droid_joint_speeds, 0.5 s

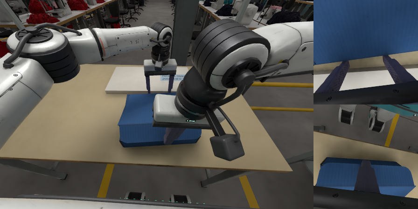R joints 107 27 -88 129 -76 79 -83, 288 -23 943, 3 18 -98, -10 98 17, 0. L joints 98 2 -101 54 -78 86 -122, 563 12 876, 1 0 -100, -11 99 0, 90. Torso joints 291. Base. Head 3 49. Camera 148 4 1258, 66 3 -75, 5 -100 0

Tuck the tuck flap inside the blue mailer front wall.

[-0.02, 0.00, -0.07, -0.03, -0.05, -0.04, -0.04, 1.00, 0.00, 0.00, 0.00, 0.00, 0.00, 0.00, 0.00, 0.30, -0.001, 0.000, 0.000, 0.000, 0.00, 0.00]
